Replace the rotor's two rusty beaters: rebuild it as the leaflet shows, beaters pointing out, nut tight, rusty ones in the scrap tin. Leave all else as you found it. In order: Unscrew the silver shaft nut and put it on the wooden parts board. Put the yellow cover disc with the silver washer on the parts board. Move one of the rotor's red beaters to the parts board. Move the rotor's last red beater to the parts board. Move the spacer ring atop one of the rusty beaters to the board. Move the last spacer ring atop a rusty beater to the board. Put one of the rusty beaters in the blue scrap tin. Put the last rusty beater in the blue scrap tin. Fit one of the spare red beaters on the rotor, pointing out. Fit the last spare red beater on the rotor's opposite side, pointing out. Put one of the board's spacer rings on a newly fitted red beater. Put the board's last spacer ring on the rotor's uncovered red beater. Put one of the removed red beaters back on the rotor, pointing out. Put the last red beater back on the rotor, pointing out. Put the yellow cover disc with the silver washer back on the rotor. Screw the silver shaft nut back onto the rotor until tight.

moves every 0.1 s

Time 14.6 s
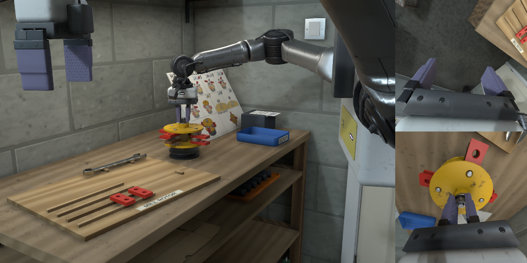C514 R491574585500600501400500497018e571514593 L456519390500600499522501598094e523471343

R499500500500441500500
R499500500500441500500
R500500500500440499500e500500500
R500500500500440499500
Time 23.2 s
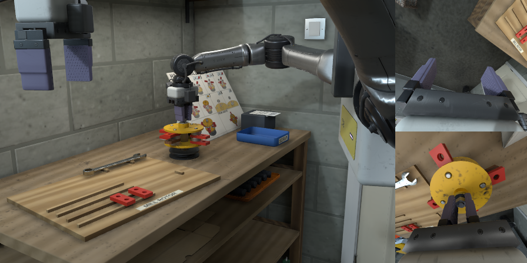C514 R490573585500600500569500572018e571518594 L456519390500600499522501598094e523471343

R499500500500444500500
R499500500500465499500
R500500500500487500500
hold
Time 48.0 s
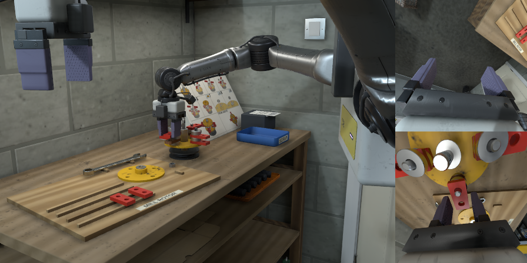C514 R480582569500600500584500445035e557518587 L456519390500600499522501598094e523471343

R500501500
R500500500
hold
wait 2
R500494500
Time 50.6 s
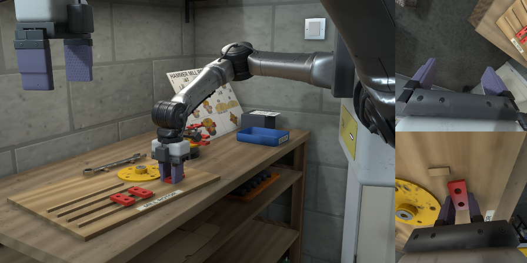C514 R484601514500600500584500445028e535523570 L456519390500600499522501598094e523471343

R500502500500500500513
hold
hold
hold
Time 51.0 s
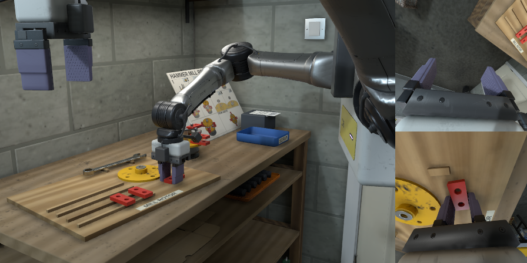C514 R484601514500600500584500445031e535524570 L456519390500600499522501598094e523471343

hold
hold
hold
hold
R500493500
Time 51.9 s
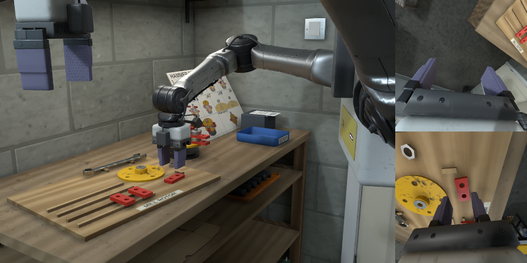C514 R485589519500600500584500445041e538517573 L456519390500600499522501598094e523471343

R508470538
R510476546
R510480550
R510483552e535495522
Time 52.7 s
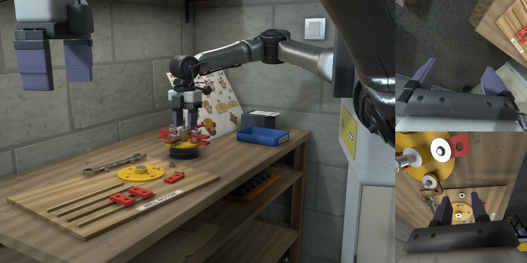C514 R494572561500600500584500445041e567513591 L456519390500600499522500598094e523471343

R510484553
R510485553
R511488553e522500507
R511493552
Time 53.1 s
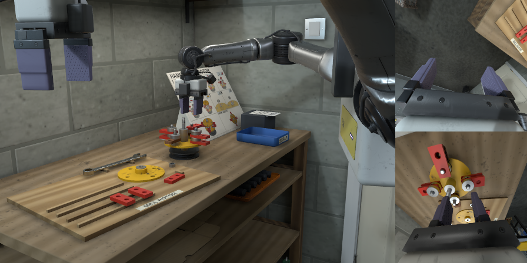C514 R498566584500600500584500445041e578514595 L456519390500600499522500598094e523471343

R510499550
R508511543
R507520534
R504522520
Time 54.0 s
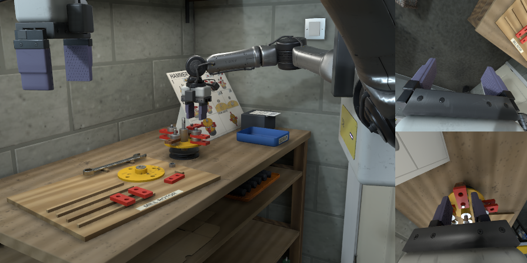C514 R501575602500600500584500445041e583519597 L456519390500600499522501598094e523471343

hold
hold
R500504500
R500508500
R500513500
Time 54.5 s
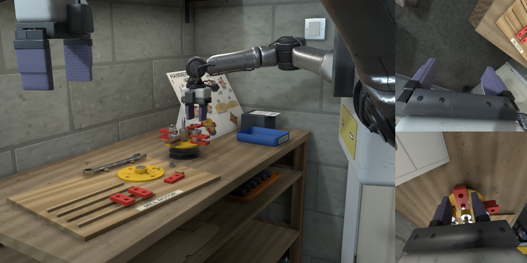C514 R501577602500600500584500445041e582520597 L456519390500600499522501598094e523471343

R500515500500500500460
R500513500
R500509500
R500505500
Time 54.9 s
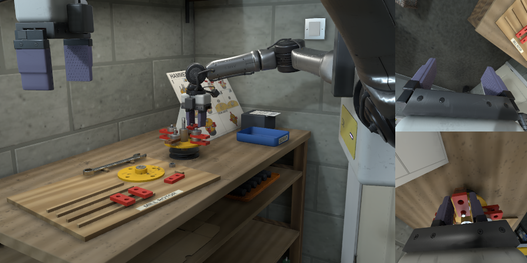C514 R501582602500600500584500445035e582521597 L456519390500600499522501598094e523471343

hold
hold
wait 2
R500495500
R500488500
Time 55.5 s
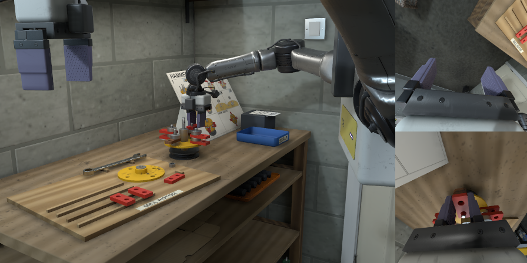C514 R501582602500600500584500445028e582521597 L456519390500600499522501598094e523471343

R500479500e502492500
R500474499e502488499
R500472493e502488499
R500474486e503494500
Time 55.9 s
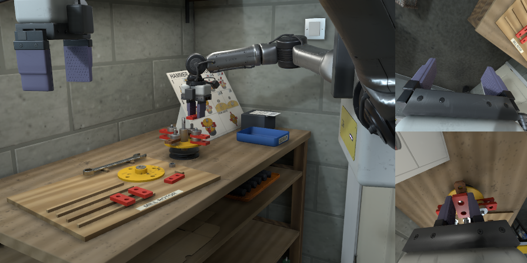C514 R501572601500600500584500445028e583517597 L456519390501600499522500598094e523471343

R500480475e503495500
R501489466e499494499
R502496458
R502502454
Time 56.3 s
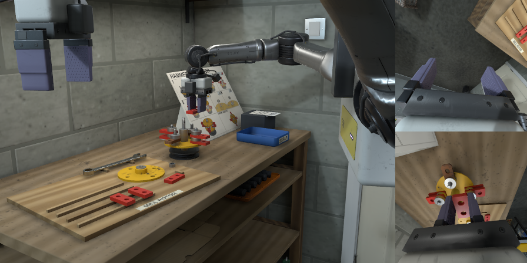C514 R502566587500600500584500445028e583515597 L456519390500600499522501598094e523471343

R501509452
R501513450
R502514449
R502514448e481497494
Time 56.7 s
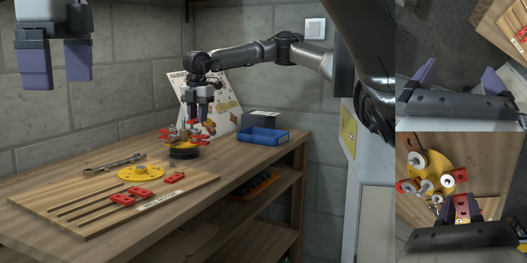C514 R503571566500600500584500445028e578515596 L456519390500600499522501598094e523471343

R502515449e478494492
R501515449e475497491
R502516450e472500489
R502517452
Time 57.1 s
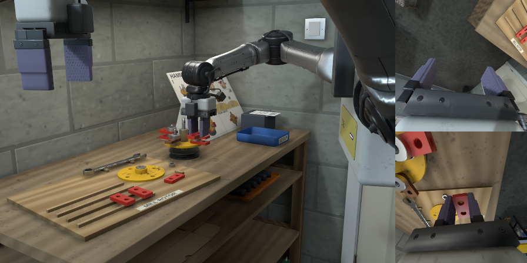C514 R504578545500600500584500445028e568514592 L456519390500600499522501598094e523471343

R501520457
R501523462
R501528470
R501531478
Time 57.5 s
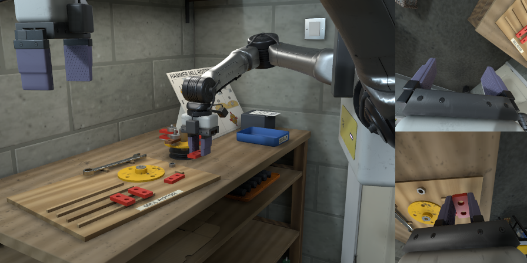C514 R504588528500600500584500445028e556517586 L456519390500600499522501598094e523471343

R501531488e486512493
R500527496e490510494
R500520500
R500513500
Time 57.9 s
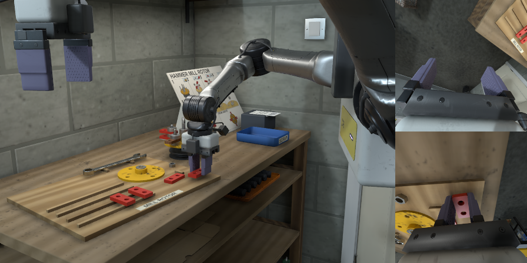C514 R504599525500600500584500445028e552522584 L456519390500600499522501598094e523471343

hold
R500502500500499500513
hold
hold
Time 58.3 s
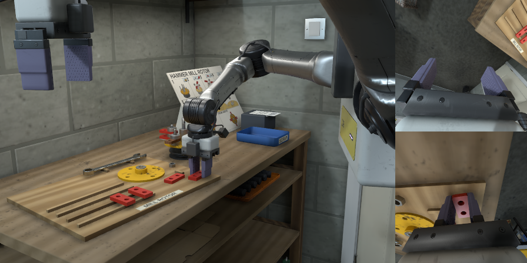C514 R504600525500600500584500446028e551522584 L456519390500600499522501598094e523471343

hold
hold
hold
hold
hold
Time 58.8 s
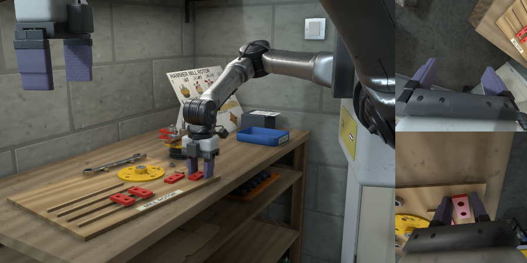C514 R504601525500600500584500446041e551523584 L456519390500600499522501598094e523471343

R500494500500500500505
R499486501
R497475507
R494468514
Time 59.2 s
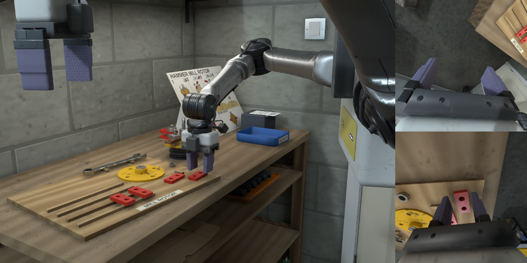C514 R504595526500600500584500446046e553520585 L456519390500600499522501598094e523471343

R490468525
R486472534
R484476541e517490508
R482479544
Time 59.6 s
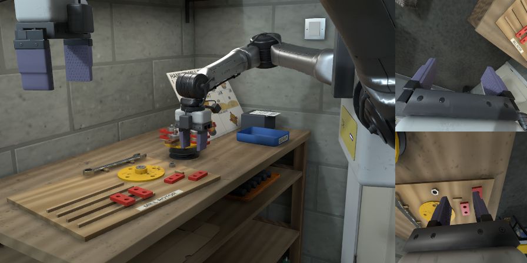C514 R498583539500600500584500446046e560515588 L456519390500600499522501598094e523471343

R481481546
R481481546
R481481546
R481482545
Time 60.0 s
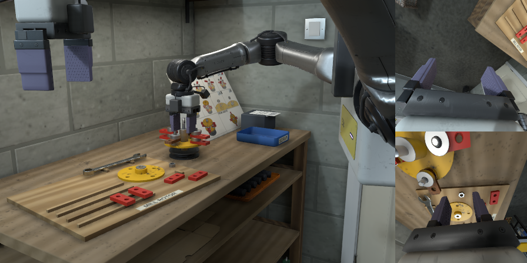C514 R490575559500600500584500446046e564514590 L456519390500600499522501598094e523471343

R482490543
R485498538
R490506524
R495511510e496501498
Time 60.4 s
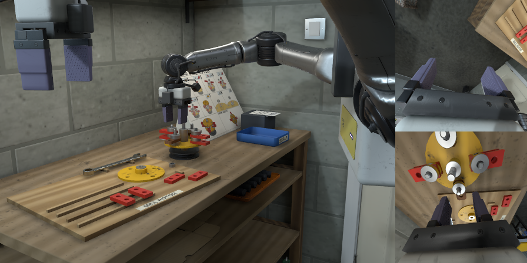C514 R484572574500600499584499446046e563515590 L456519390500600499522501598094e523471343

R499509502
R500503501
hold
R500501500
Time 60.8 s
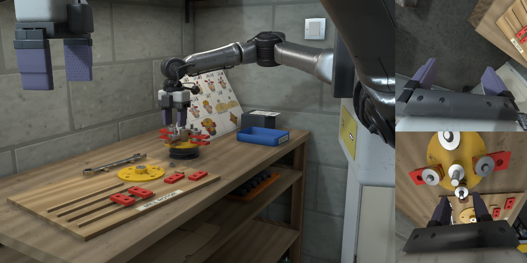C514 R484575575500600500584500446046e563515590 L456519390500600499522501598094e523471343

R500501499
hold
hold
R500505500500501500500
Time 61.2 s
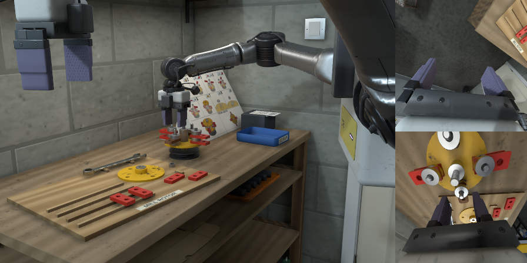C514 R484575575500600500584500446046e563515590 L456519390500600499522501598094e523471343

R500512499
R501519499
R500522500500500500460
R500518500500500500460
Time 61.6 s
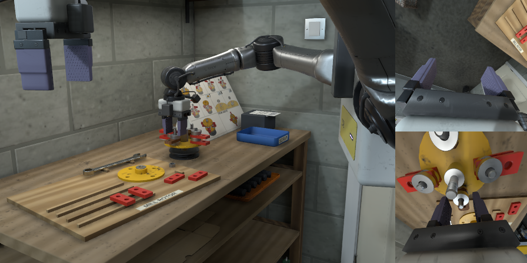C514 R484583575500600500584500445046e562518590 L456519390500600499522501598094e523471343

R500512500500500500460
R500506500
R500502501500500500461
R500500500
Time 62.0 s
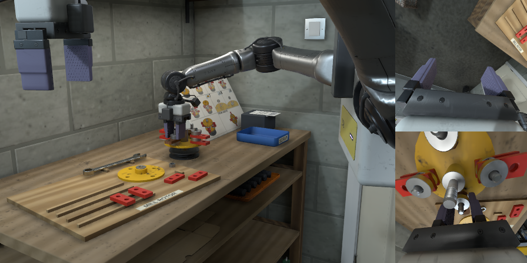C514 R484585575500600500584500445032e562519590 L456519390500600499522501598094e523471343

hold
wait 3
R500493500
R500485500
R500478500
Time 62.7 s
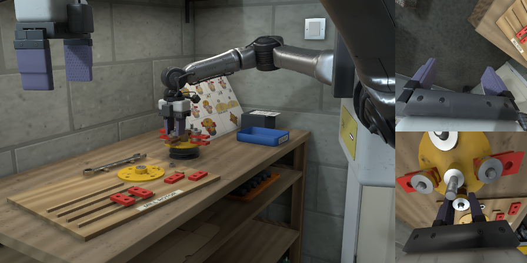C514 R484582575500600500584500445032e562518590 L456519390500600499522501598094e523471343

R500475499
R499474491
R497478480
R495490465e489491493
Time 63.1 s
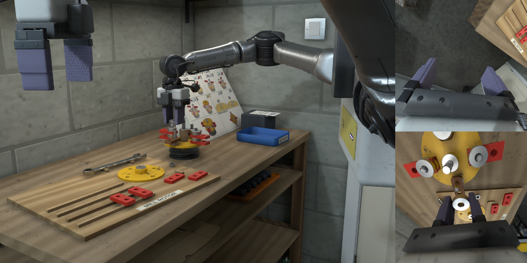C514 R483572569500600500584500445032e562515589 L456519390500600499522501598094e523471343

R494503453e482492489
R494511447
R493514446
R493514446
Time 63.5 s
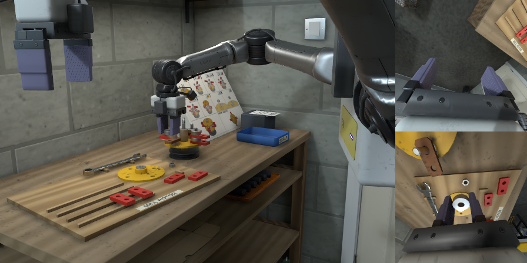C514 R480577547500600500584500445032e553513584 L456519390500600499522501598094e523471343

R493514445
R493514445
R493514445e470502475
R494514446e470500472
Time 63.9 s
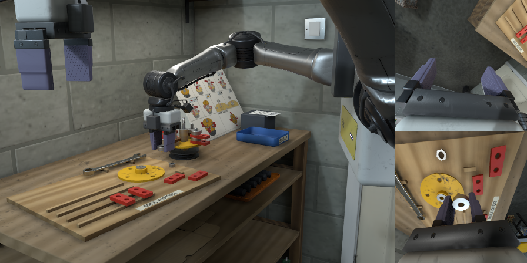C514 R477582523500600500584500445032e541514574 L456519390500600499522501598094e523471343

R494516448
R495521455
R495526464
R497530479
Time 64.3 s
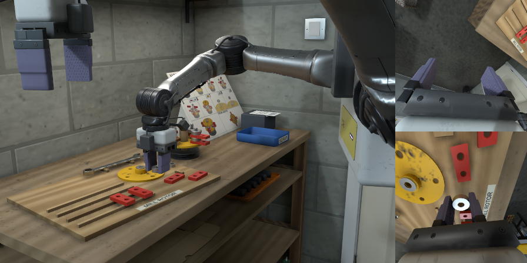C514 R475592506501600500584500445032e529518563 L456519390500600499522501598094e523471343

R499529491500500501500
R500523499
R500515501
hold
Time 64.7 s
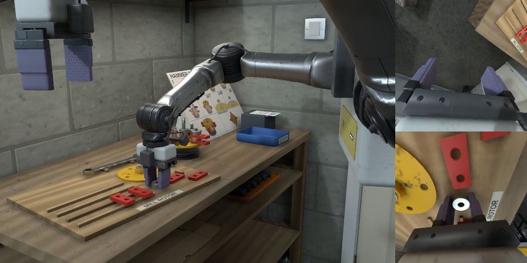C514 R475601505500600500584500445032e527524560 L456519390500600499522501598094e523471343

R500502500500500500514
hold
hold
hold
hold
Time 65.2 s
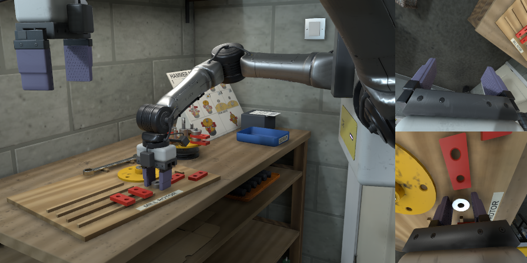C514 R475601505500600500584500445045e527524560 L456519390500600499522501598094e523471343

hold
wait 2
R500494500
R500486501
R501475506
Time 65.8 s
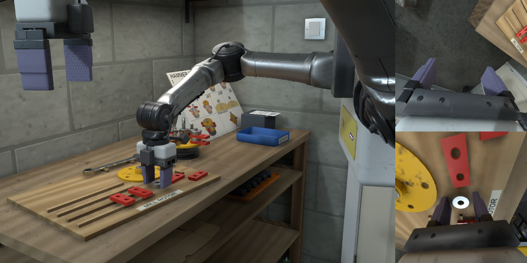C514 R475598505500600500584500445046e527523561 L456519390500600499522501598094e523471343

R503469513
R506469524e517480518
R509474535
R511480543
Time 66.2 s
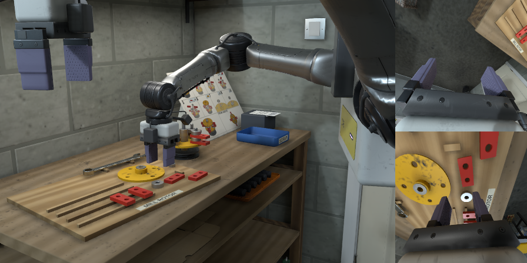C514 R478586514499600500584501445046e534515568 L456519390500600499522500598094e523471343

R512484548
R512485549
R512486549
R512486549e533494523
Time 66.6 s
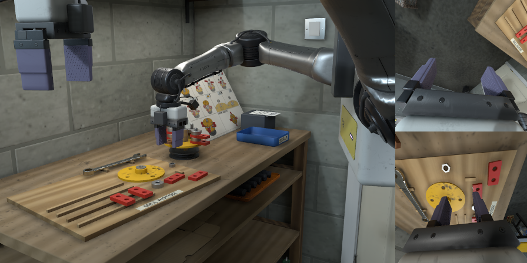C514 R483579535499600500584500445046e548514580 L456519390500600499522500598094e523471343

R512486550
R512486550
R512486549
R512486549
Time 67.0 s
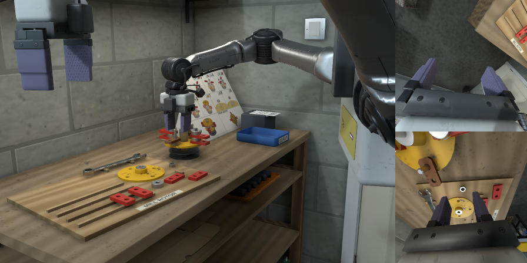C514 R488573556500600500584500445046e562513589 L456519390500600499522500598094e523471343

R512487549
R512488549e525499510
R512488549
R512492548
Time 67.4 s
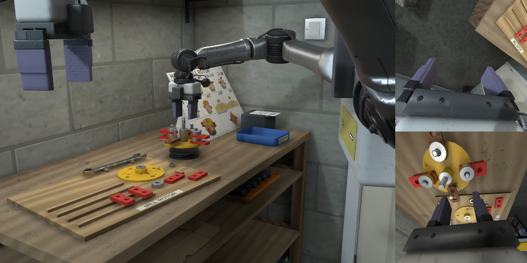C514 R493568577500600500584500445046e573513593 L456519390500600499522500598094e523471343

R511498546
R510509539
R508518531
R504520518
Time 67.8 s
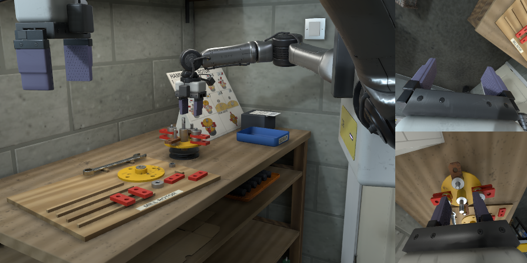C514 R497571594500600500584500445046e579517596 L456519390500600499522500598094e523471343

R501516507
R500508501
R500503500
hold
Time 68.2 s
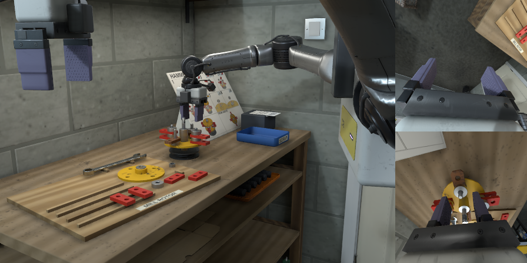C514 R497575596500600500584500445046e579518596 L456519390500600499522501598094e523471343

R500500500
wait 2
R500506500
R500512501
R500519500e495501499
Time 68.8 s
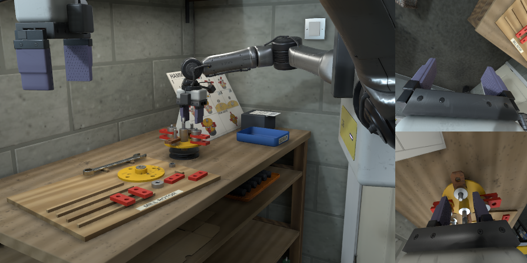C514 R497578596500600500584500445046e579519596 L456519390500600499522501598094e523471343

R500522500500499499460e496503499
R500518500500499500460
R500512500500500500460
R500506500
